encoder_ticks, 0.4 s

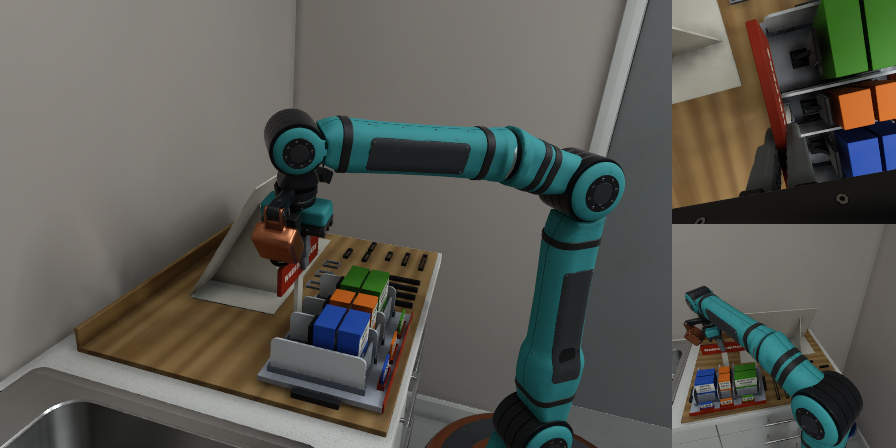R joints -16 -1 88 -10 99 -59, 610 117 179, -6 -20 -98, -96 28 0, 7. Base. Camera 560 901 554, -1 -93 -36, -100 -1 6
1866,2039,3045,1932,3177,1382,7,0,0,2048

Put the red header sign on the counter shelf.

1866,2039,3045,1932,3177,1382,26,0,0,2048
